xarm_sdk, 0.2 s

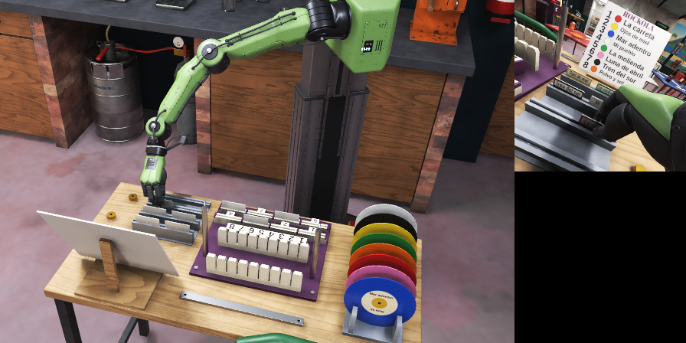R 224 -705 826, 19 9 -98, 84 -52 11, 2, tips 15 39 125, 24 56 126, 6 56 126, -10 40 66. Base. Camera 1568 -836 1956, -76 25 -60, 28 96 4
arm.set_servo_cartesian([224.3, -704.8, 825.8, 173.3, -9.9, 59.3])
arm.set_gripper_position(16)
arm.move_thumb(14.6, 39.2, 124.8)
arm.move_index(23.6, 55.8, 125.5)
arm.move_middle(6.1, 56.0, 125.6)
arm.move_ring(-10.1, 40.2, 65.9)
base.move(0.0, 0.0, 0.0)

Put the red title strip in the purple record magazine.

arm.set_servo_cartesian([224.2, -705.1, 834.5, 174.5, -11.0, 60.1])
arm.set_gripper_position(0)
arm.move_thumb(14.5, 43.2, 124.8)
arm.move_index(23.6, 51.8, 125.5)
arm.move_middle(6.1, 52.5, 125.2)
arm.move_ring(-10.1, 40.2, 66.0)
